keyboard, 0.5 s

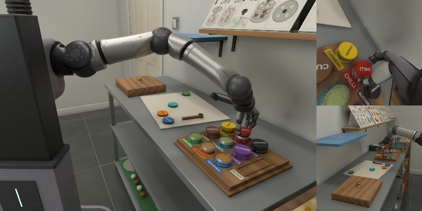R 305 350 629, 0 100 0, 81 0 59, 47, tips 12 10 104, 20 69 105, 5 69 105, -9 36 47. Base. Camera 416, 0 38 92, 100 0 0

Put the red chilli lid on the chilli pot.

> w1 x15 thumb 1 -1 1 index 1 1 0
